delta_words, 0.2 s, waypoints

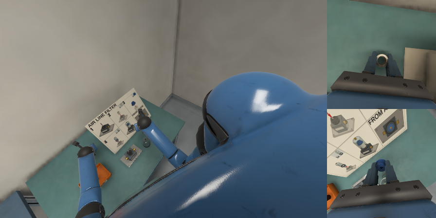R -158 754 408, -25 89 38, 89 6 45, 23. L -523 867 282, -42 84 35, 65 0 76, 28. Base. Camera 1763, 0 80 60, 100 0 0

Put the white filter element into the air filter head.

R right 0 tipaway 0 close 23 L right 19 up 27 near 12 cw 1 close 28 B500500500
